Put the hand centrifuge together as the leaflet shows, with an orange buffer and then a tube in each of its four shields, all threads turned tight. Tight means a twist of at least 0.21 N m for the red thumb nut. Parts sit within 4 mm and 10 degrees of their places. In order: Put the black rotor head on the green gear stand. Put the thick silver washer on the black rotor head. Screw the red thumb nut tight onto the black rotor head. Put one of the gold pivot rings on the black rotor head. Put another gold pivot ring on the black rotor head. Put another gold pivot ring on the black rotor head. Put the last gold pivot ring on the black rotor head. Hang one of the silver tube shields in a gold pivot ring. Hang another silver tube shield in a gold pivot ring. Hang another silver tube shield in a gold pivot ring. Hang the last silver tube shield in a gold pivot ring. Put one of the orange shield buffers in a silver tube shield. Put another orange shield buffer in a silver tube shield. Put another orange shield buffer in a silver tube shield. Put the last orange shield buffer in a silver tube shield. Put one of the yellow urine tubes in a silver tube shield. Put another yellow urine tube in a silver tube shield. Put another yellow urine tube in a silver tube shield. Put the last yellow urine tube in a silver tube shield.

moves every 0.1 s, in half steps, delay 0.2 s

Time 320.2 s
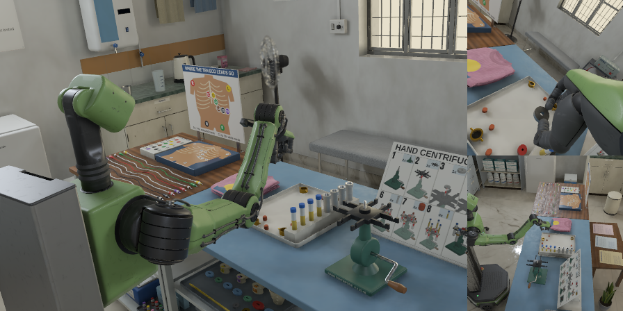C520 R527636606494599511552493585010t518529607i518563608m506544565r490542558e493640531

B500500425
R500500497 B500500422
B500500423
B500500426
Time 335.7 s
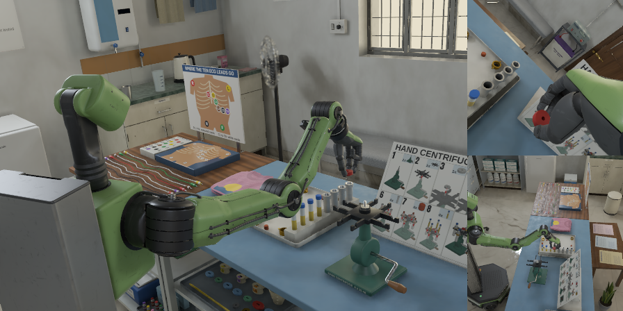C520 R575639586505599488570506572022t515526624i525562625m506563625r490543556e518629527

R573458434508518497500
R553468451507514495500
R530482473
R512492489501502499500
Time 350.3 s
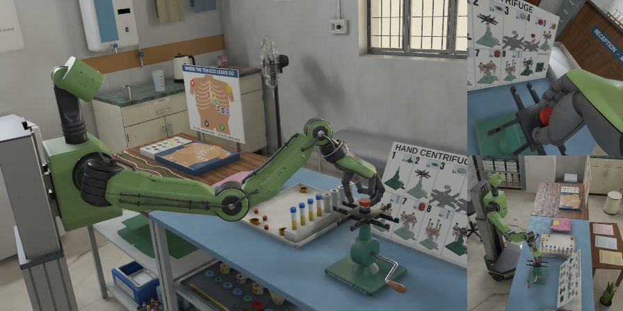C520 R571642539500600500597500475038t515522624i524573626m507575626r490540566e485634534

R538500491499490501500i499497499
R572500498500478500500i500499500
R553500507500482500500
R509498519
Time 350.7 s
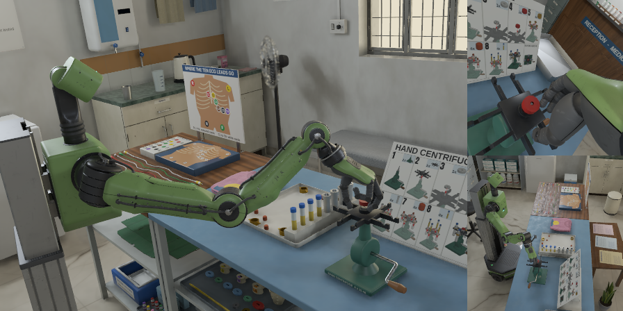C520 R572642532500600500596500472036t515522624i524572625m506572625r490540566e486629532

R490498534500496497500
R497500545501492499500
R516500545500488500500t504500500
R531500534500484500500t506503500
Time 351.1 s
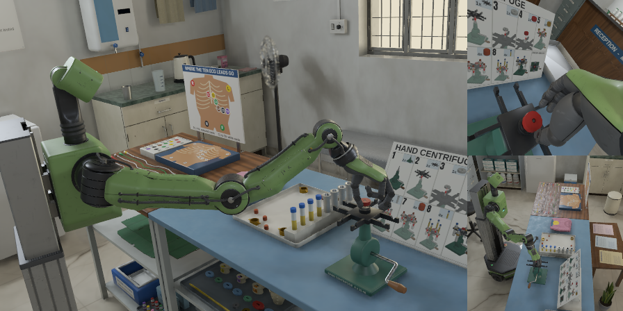C520 R575642536500600500598500479037t511520624i524572625m506572625r490540566e487628535

R514500526t506507500
R477500525499502499500t504510500
R442502528500510500500t501507500
R443500518500512500500t499501500
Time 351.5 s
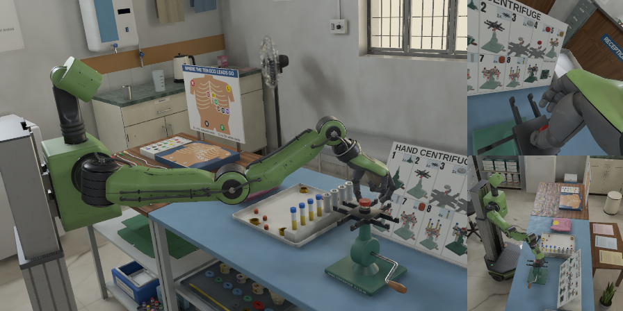C520 R578642543500600500599500487037t517520625i524572625m506572625r490540566e487627538

R477500493500508500500t498498500
R505500464500508500500
R503500440501516501500
R484500431501522501500
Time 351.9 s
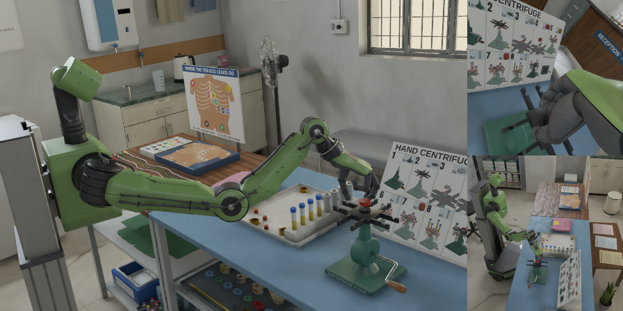C520 R570642545501600500598499481035t516523625i524572625m507573626r490540566e485635538

R466500445500522500500t499500500
R474500466
R519500485499496501500
R561498493500482503500
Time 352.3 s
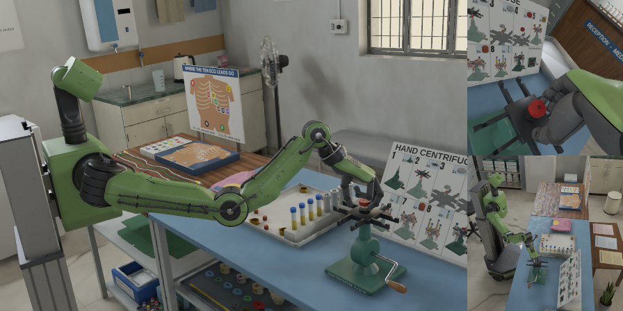C520 R568642534501600500595499469038t516521625i525576626m506572625r490540566e485636531

R565500502501480501500
R526500516
R496498529500496497500
R492498541500494497500
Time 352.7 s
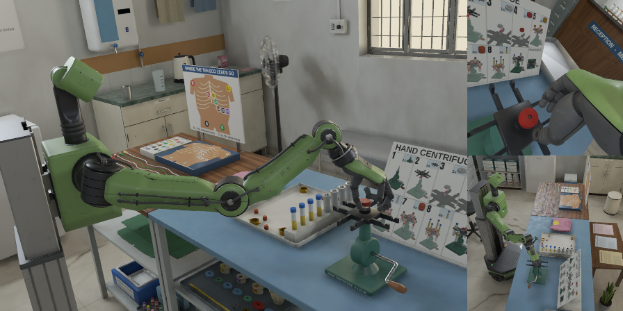C520 R576643532499600500597501477036t514521625i524572626m506572625r490540566e487626533

R508500545500488500500t504500500
R526500540500484500500
R527500530500486500500t507505500
R493500526499496499500t505509499
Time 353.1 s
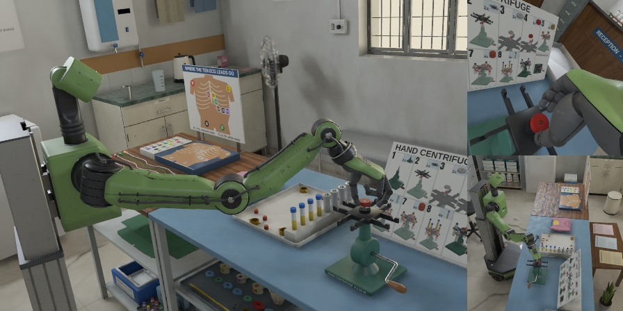C520 R576642539499600500599501483042t511515625i524572626m506572625r490540566e487625537

R455500526499508499500t502508499
R433502526500512500500t499502500
R451500518t498499500
R478500507500504500500
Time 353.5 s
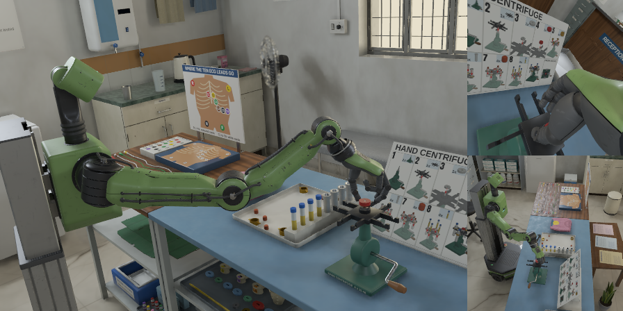C520 R573643545500600500599500484034t517523624i524572626m506572625r490540566e486633538

hold
hold
R500500500
hold
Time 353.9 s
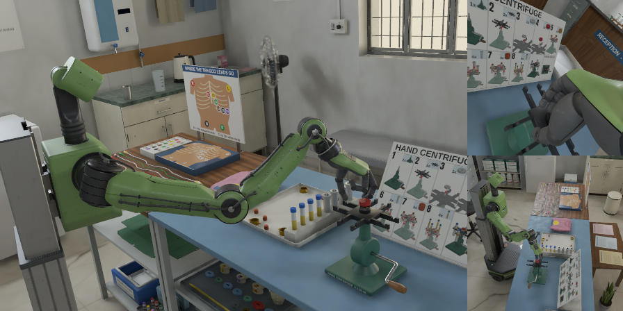C520 R568643546501600500598499481036t516522624i524572626m506572625r490540566e485636538

R505500494
R516500479500502500500m500501500
R516500458500508500500
R504500436500516500500m499502500
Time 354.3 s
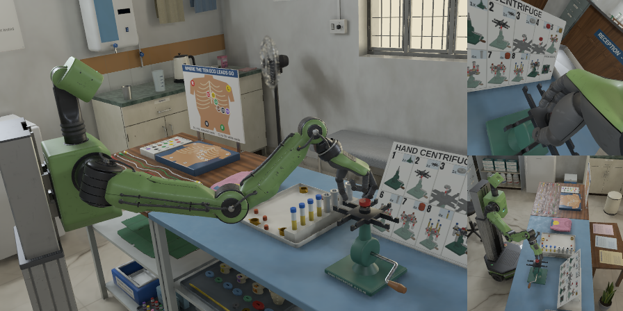C520 R569643546500600500598500481035t516522624i524572626m507571625r490540566e485635538

R484500429500522500500
R465500446500522500500
R479500470m500498500
R524500489499494501500i499496499m500499500
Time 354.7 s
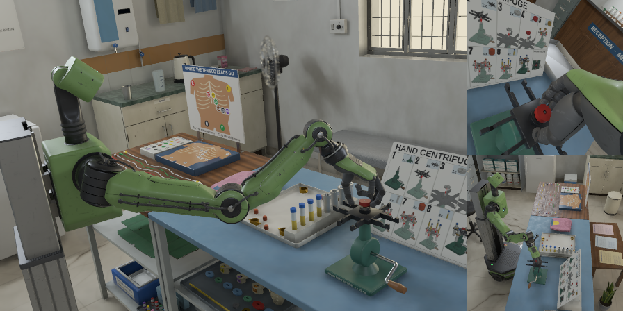C520 R570643536500600500596500473038t516522624i525575626m506574625r490540566e485635533

R565500494499482501500
R562502503500480500500i500501500
R523500516i500501500
R493496531
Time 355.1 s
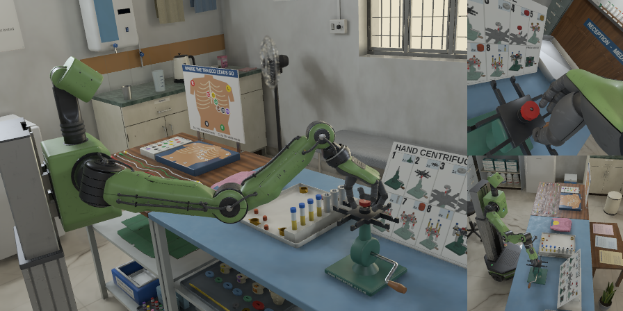C520 R573643532500600500596500473035t515522624i524571625m506572625r490540566e486630532

R492498544500494500500
R509500546500488500500
R527498538500484500500t506502500
R523500529499486499500t507506500
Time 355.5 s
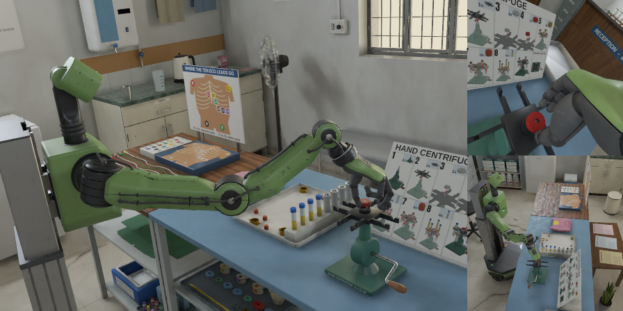C520 R575643537499600500598501480040t510518624i524572625m506572625r490540566e487627536

R488500525499498499500t505509500
R450502525500508500500
R436500523501512499500t499501500
R465498500500510500500t497499500
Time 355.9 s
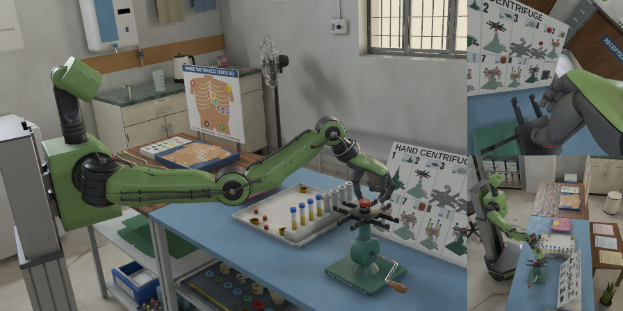C520 R576643544500600499599500486035t518522625i524572625m506572625r490540566e486630538

R499500475501508501500t497498500
R507500447501514501500
R491502430501520501500
R471500436500522500500
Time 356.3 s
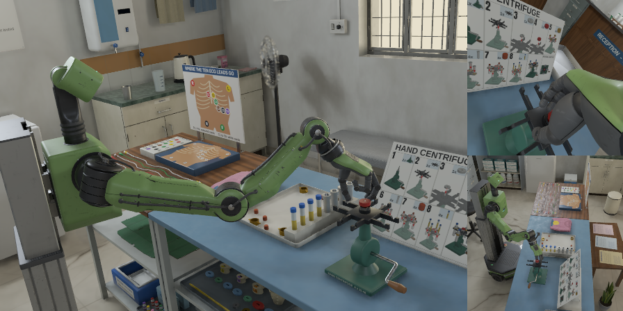C520 R571643543500600500598500479037t515522625i524572625m507574625r490540566e485634536

R467500459500518500500m500497500
R503500481499502501500i499495500m500499500
R551500492499486501500i500498500
R572500501501478501500
